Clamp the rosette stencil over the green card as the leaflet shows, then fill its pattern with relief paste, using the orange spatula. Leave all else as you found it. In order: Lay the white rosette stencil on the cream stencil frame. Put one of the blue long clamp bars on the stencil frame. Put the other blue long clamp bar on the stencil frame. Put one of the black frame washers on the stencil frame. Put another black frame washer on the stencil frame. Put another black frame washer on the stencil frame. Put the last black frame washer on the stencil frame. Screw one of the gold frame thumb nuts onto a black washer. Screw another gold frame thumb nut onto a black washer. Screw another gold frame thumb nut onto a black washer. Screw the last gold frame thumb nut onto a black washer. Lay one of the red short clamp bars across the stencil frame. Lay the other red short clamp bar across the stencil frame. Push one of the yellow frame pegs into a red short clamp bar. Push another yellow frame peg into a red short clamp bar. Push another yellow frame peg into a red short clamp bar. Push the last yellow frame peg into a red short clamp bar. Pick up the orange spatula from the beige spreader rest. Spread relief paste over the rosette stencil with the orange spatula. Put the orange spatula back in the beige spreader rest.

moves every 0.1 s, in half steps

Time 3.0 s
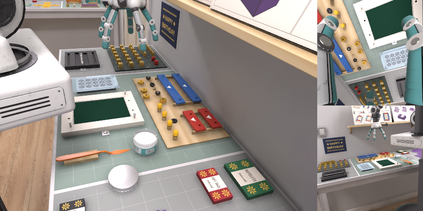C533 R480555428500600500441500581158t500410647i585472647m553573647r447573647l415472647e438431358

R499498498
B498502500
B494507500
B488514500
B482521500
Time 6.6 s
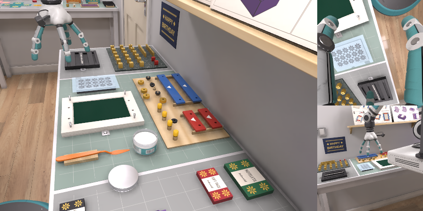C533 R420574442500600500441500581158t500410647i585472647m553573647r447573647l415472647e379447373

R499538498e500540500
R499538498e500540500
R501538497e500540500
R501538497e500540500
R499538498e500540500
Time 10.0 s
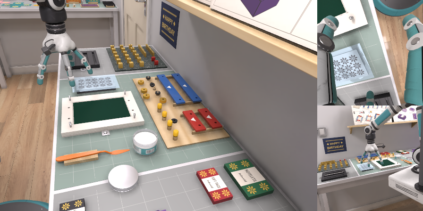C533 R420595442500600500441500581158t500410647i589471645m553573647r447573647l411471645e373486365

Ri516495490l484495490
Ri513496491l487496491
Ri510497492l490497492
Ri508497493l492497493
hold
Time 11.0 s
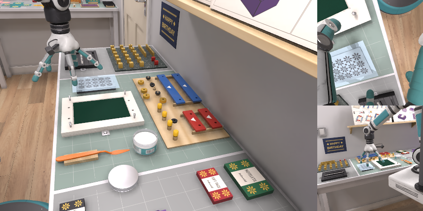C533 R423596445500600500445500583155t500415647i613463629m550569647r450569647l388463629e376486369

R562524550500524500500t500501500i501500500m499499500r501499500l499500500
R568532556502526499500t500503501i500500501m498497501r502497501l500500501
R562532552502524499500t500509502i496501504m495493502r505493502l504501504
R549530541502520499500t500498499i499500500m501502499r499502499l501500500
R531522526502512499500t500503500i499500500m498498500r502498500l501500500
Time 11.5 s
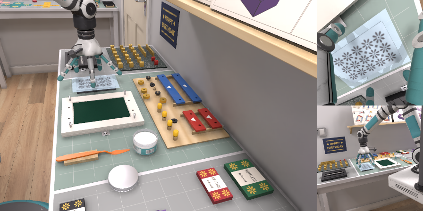C533 R440604459499600500464500593142t500422649i610464632m547564649r453564649l390464632e389492387

R516514512502506499500t500494498i503499497m503504498r497504498l497499497
R505506503i502499498l498499498
hold
R499498498499500498500i504499496l496499496
hold
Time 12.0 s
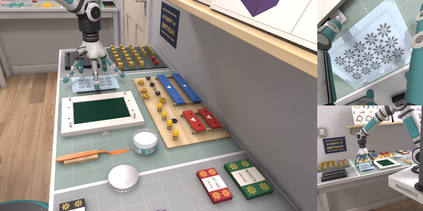C533 R442607461500600500467500594152t500416647i609464633m549568647r451568647l391464633e391493389

hold
Ri502499498l498499498
hold
hold
R499496496i504499496l496499496
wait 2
Ri502499498l498499498
hold
R501500496
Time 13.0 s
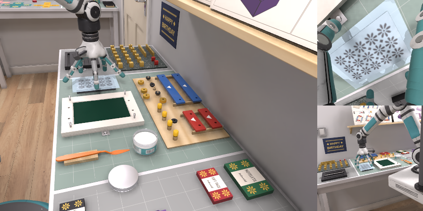C533 R442606461500600500467500594152t500415647i609464633m549568647r451568647l391464633e391493389

R499504496i504499496l496499496
R499510498
R499518498
R499520498i502499498l497499498
R499516498
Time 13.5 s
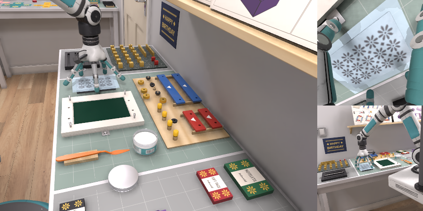C533 R442610461500600500467500594152t500415647i609464633m549568647r451568647l390464632e392494390

R499510498503502501500l497499497
Ri504499496
R499498498500500500500
Rt500501500m500499500r500499500
Rt500505500m498497500r502497500
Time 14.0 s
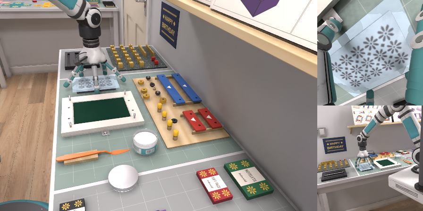C533 R442612461500600500468500595152t500416647i609464633m549568647r451568647l388463629e393494391

Rm497496500r503496500
Rt500504500
Rt500502500m498498500r502498500
Rt500499500i503499497m499499500r501499500
Rt500500501i502500498m499499500r501499500l503501503
Rt500501500i501500499m499498500r501498500l504502504
Rt500502500i501500499r501498500
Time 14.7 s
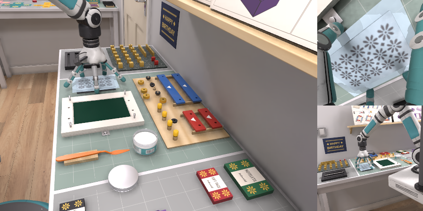C533 R442612461500600500467500595141t500420647i608465634m546563647r454563647l389464631e392494391

Ri501499499m499498500l502500501
Rt500503500m499498500r501498500
Rl501500501
Rm499499500r501498500l502501502
Rt500501500m499499500
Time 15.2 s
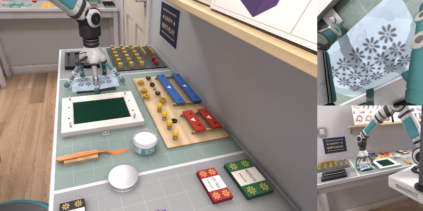C533 R442612461500600500468500595136t500423647i608465634m544561647r455561647l392465634e392494391

Rr501499500l500501500
Ri502500498l499500499
R499492498t500501500m499499500r501499500
R501486496i503499497l499499499
R501476491l499499499
R503470484t500501500m499499500r501499500l498499499
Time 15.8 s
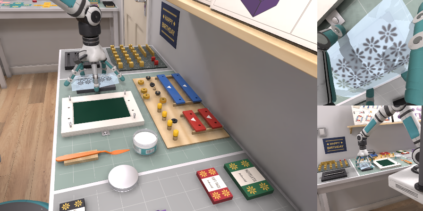C533 R442609461500600500467500595133t500424647i606465635m544560647r456560647l392465633e392493390

R509468470500502500500
R517472453l499500499
R521480435500502500500t500501500i504499496m499499500l499500499
R524488423r501499500
R527492418l497499497
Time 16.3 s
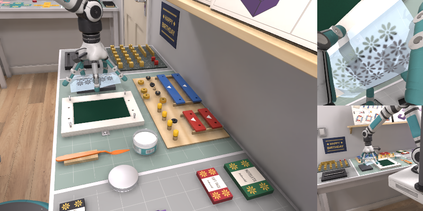C533 R447603447499600500469500595131t500425647i607465635m543559647r457559646l392465634e389490380

R528496416t500501500
R528500416m499499500r501499500
R528504418t500501500
R527510418t500501500
R524514423499498498500m499499500r501499500
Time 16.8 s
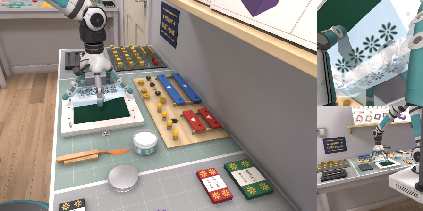C533 R454604424499600500469499595130t500426647i607465635m542559646r458559646l392465634e386488372

R519514440t500501500
R513514456
R509512474t500501500m499499500r501498500
R505508488
Rt500502500m499498500
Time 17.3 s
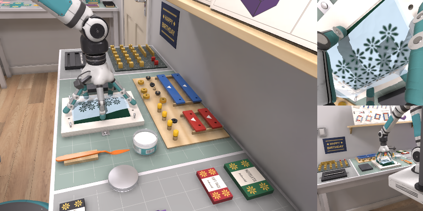C533 R458608414500600500468500595127t500427647i607465635m541558646r459558646l392465634e387487370

R499500496
hold
hold
R500498500501500502500t500501500
R499500503r501498500
hold
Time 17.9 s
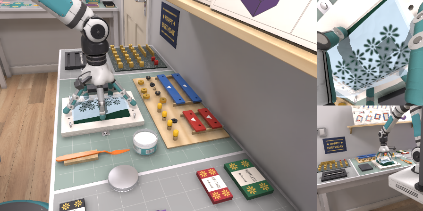C533 R458608414499600500468500595125t500428647i607465635m541557646r459557646l392465634e387488370

Rt500502500m499499500
Rm499498500
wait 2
R501498497t500501500r501498500
hold
Rt500502500
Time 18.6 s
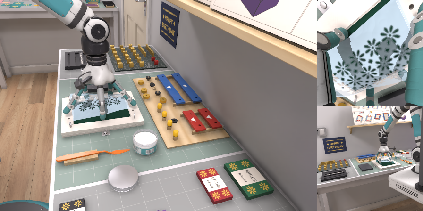C533 R458608414499600500468500595121t500430646i607465635m540555646r460555646l392465634e387488370

Rm499499500
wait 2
Rt500500501i505498496m500500501r500500501l498499498
Rt500494501i505498495m504506501r496505501
Rt500487501i506498495m509512501r491511501
Rt500486500i504499496m509513500r491512500
Rt500490499
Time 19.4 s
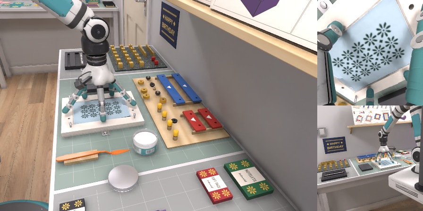C533 R458608414499600500468500595150t500416647i609464633m548567647r452566647l393465634e387488370

Rt500496499i504499496
Rt500500499i502499498
hold
hold
Ri504499496l496499497
hold
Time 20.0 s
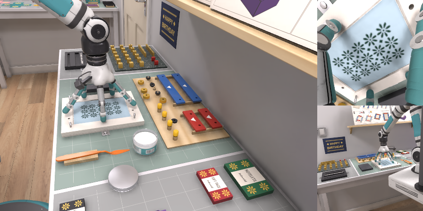C533 R458608414499600500468500595153t500416646i609465633m549569647r450568647l392465634e387488370

hold
R499494498i502499498l497499497
R499488498t500502501i504499496m500499500r501499500
R504480501500502500500t500506501m498497500r503496500l498499498
R513476507500508500500t500509500m496494499r505494499
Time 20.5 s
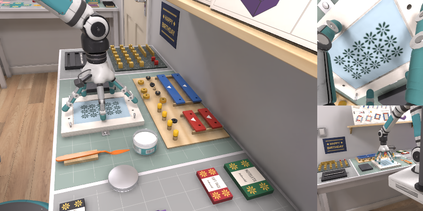C533 R458606415499600500469500595149t500418647i609465633m549568647r452567647l388464630e387487370

R528476516499520498500t500510500m494492500r506492500
R544478526501532497500t500508500m494492500r506492500
R560484536502544499500t500506500m494491500r506492500
R568490541502552499500t500505500m494491500r506491500
R571498547501554497500t500505500m494491500r506491500
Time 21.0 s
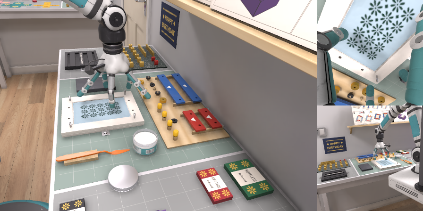C533 R472601423500600501502499600120t500431647i609465633m540555647r461554647l387463629e395490375

R570502549503556495500t500506500m494491500r507491500
R568506554505558494500t500507500m493491500r507491500
R566508555505560496500t500508500m493491500r507490500
R566510555503558497500t500508500m493491500r507490500
R565512553503558497500t500508500m493491500r507490500
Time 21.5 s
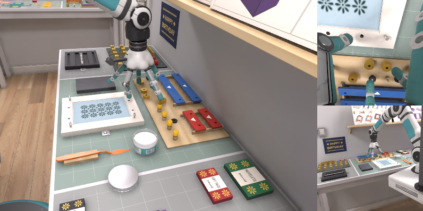C533 R491603438504600501554497584090t500441647i609465633m530541647r471540647l387463629e411499386

R568508550505556496500t500508500m493490500r507490500
R571504547503552497500t500509500m493490500r507491500
R575502543504550499500t500510500m493490500r506491500
R573502538503546501500t500511500m497495500r503495500
R564502530503538501500t500511500m497496500r502496500
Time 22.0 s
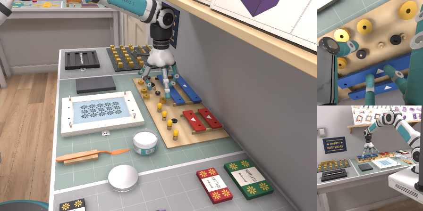C533 R511605452505600501588495548059t500456647i609465633m520528647r480527647l387463629e426515396

R552502524503528501500t500511500
R531502513502518499500t500506500r501499500
R516502505502510499500t500502499m499498499
Rt500503500i502499498m499499500
Rt500503500
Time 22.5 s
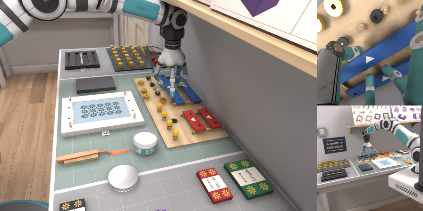C533 R519606456504600502594496533049t500466647i609465633m519525647r481526647l387463629e432524400

hold
Ri504499496
hold
R499502498
R499506498i502499498
R500512500
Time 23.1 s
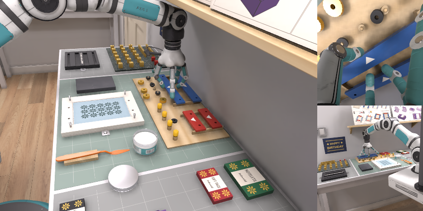C533 R519607456504600502594495533047t500469647i609465633m518525647r481526647l387463629e432524400

R500516500
R499514498i504499496
R499506498t500502500m498498500r502498500
R499502498t500506500m497495500r504495500
Rt500509500i504498496m497495500r505493500
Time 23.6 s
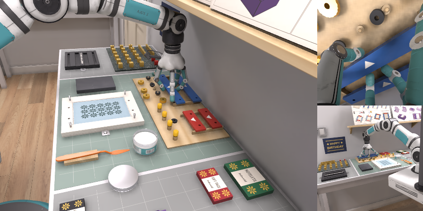C533 R519610456504600502594495533042t500471647i608465633m517524647r483524647l387463629e433526400

Rt500506500m496495500r503495500
Rt500502499m499498499r501499499
Rt500504497i503499497m497495497r503496497l502501501
Rt500508496i500501500m496493496r504494496l504502504
Rt500510496i496502504r504493497l506502505
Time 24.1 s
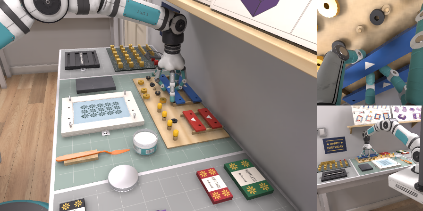C533 R519611456504600502594495533036t500474647i608465634m515521647r485521646l389464631e433526400

R497492497499502498500t500508496i494502505r503494497l506502505
R496486495t500507497i495501504r502495498l506502505
R488478487500504500500i495501503m498495498l506502505
R478474476499510498500t500506497i497501502l506502504
R462472460497518497500r501496499l506502504
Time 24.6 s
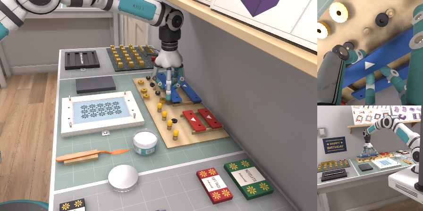C533 R515606452506600500596494527036t500474647i601467639m515521647r485521646l399467639e430520398

R445472446497524497500i497501502l505501503
R438476436497530499500t500506498l505501503
R436480430497536499500m499495498l504501502
R436486430497544499500
R438490431500550500500
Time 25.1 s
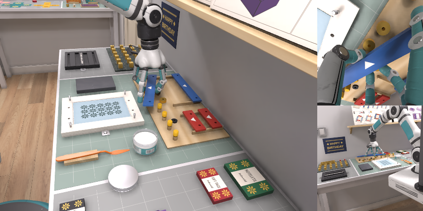C533 R498602434508600496599492493036t500473647i598468641m515521647r485521647l405469642e415502388

R442494430503558503500
R444496428506564505500
R442498428503566503500
R442498428503566503500
R442498428503562503500
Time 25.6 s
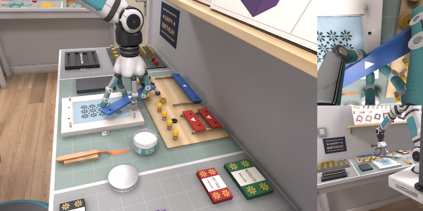C533 R483602415503600497577496437036t500473647i598468641m515521647r485521647l405469642e402493376

R439500427501560502500
R437500428500558500500
R440500429500552500500
R448504441498542501500
R461508456498532501500r500496498
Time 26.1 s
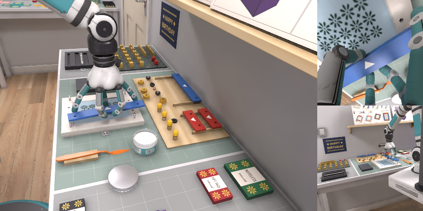C533 R467603397502600496539496408036t500473647i598468641m515521647r485521647l405469642e387487367

R477508474498520501500
R489506487498510501500
R496502495
hold
hold
R499502498502498499500
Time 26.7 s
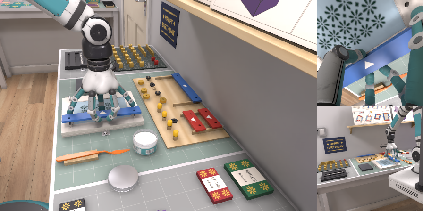C533 R465604395501600495533495406036t500473647i598468641m515520647r485520646l405469642e385487365

R501510497504498501500
R501514497
R499516498
R499514498
R499508498t500507497m500496499r500496499l499500500
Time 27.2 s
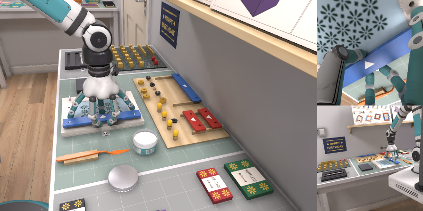C533 R465608394501600497534497406036t500473647i598468641m515520647r485520646l405469642e387487366

R499502498
hold
hold
Rt500504498m500498499r500498499
Rt500499500m499500500r500499500
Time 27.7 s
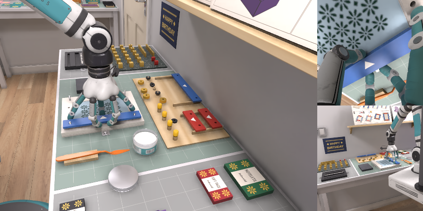C533 R465609394501600497534497406036t500473647i598468641m515521647r484521646l404469642e387487366

Rm500501500r500501500
Rm501501500r499501500
Rt500499500r499501500
Rm502501500r499501500
Rt500496500m503503500r497503500
Ri505498496m503504500r498503500l494498496
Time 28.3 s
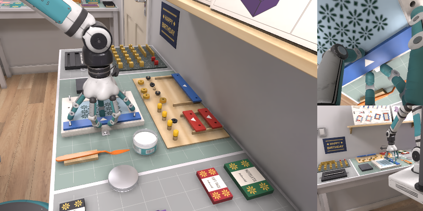C533 R465609394501600497534497406042t500470647i598468641m517523647r483522646l404469642e387487366

Ri510497493m502503500l489496492
Rt500500499i511497492l488496492
R499496498i509497493r500501500l489497492
R499492498i505498495l493498494
R503484501500498500500t500497500i503499497m501503500r498503500l496499496
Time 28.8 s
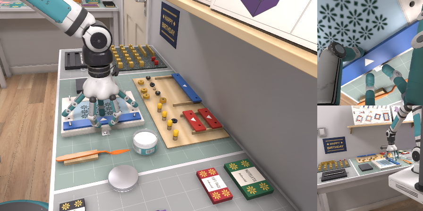C533 R465608394501600497534497406047t500469646i610464632m519525647r482525646l390464632e387487366

R506474506500496500500t500493500i504499497m503505500r496506500l497499497
R518470517500486500500t500491500m505508500r494508500l498499498
R534472533500472500500t500490500i503499497m507509500r493509500
R551476549499460498500t500489500m507509500r493509500l496499496
R564482564501450497500t500489500m507509500r493510500
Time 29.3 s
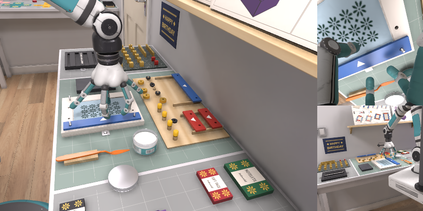C533 R473601402502600497552496414072t500456647i613463629m526536647r474535647l390464632e390488368

R567492573499438498500t500489500m507509500r493510500
R565500580497430497500t500489500m507510500r493510500
R559506586496422495500t500489500m507510500r493509500
R551512589494416495500t500489500m507510500r493509500
R547516590494414495500t500489500m507509500r493509500
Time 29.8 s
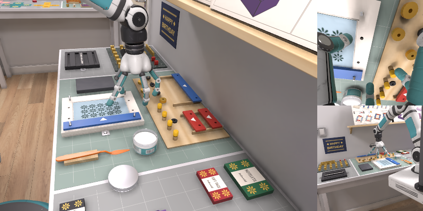C533 R490602425506600496594493467107t500438647i613463629m536550647r464549647l389464631e406496381

R549516589492418496500t500489500m507509500r493510500
R557514581495430497500t500490500m506508500r494509500
R569510573498448501500
R578504561503466501500
R584502553505480503500
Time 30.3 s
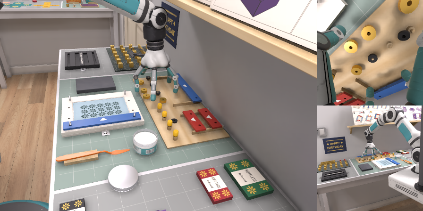C533 R507605447509600497596492525134t500425647i613463629m544560647r456561647l389464631e422510394

R581500544506490505500
R573502538506494505500
R555502529505496503500
R533502517504496501500
R514500506
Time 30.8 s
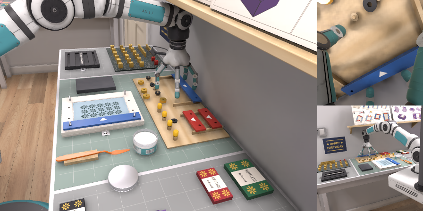C533 R524607457504600501595496532134t500425647i613463629m544560647r456561647l389464631e436531401

hold
hold
R502500499500502500500
R504504501
R503506501499502503500
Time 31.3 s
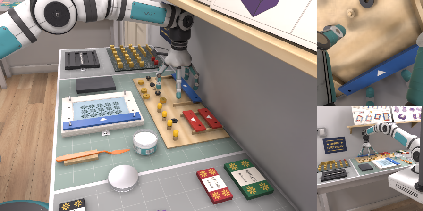C533 R525608457505600501595495531134t500425647i613463629m544560647r456561647l389464631e437533402

R500502500
R497502499
R492498496
R486498494
R481498491
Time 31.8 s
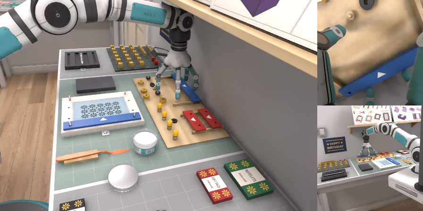C533 R524608457504600501595496531135t500425647i613463629m544561647r456561647l389464631e436532402

R478498490
R478500490
R478498490m500500499r500499500
R479498492
R483498493
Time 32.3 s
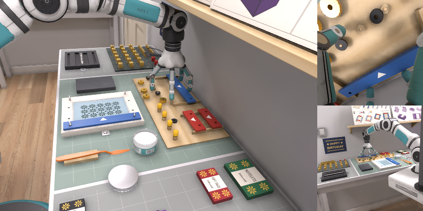C533 R518608455504600501595496531136t500424647i613463629m544561646r455562647l389464631e432525400

R490498495t500503500m499498500r501498500l498499498
R497500497t500504500m498497500r503496500
R504498499i499500501m497496501r502497501
R506498500t500509501i495502504m494491502r505493502l501500501
R506500500t500510501i494502505m493491501r506492501l504501504
